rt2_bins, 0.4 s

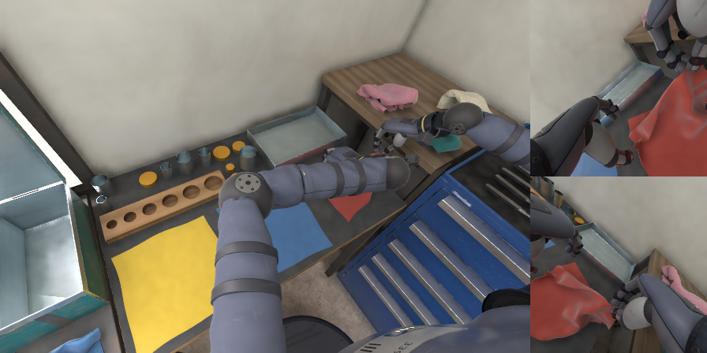R 538 -335 130, 3 1 -100, 95 31 3, 0, tips 17 41 123, 24 55 125, 6 53 124, -10 43 56, -22 42 51. L 517 -173 98, 18 1 -98, -98 -7 -18, 64, tips 15 -7 125, 23 -87 125, 6 -86 126, -10 -40 66, -22 -40 59. Base. Camera 170 213 665, 55 -26 -80, -33 -94 8

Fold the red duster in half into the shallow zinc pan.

0 127 126 120 128 130 128 255 128 128 128 128 128 128 128 128 128 128 128 128 128 128 128 130 124 112 128 126 128 84 128 128 128 128 128 128 128 128 128 128 128 128 128 128 128 128 128 128
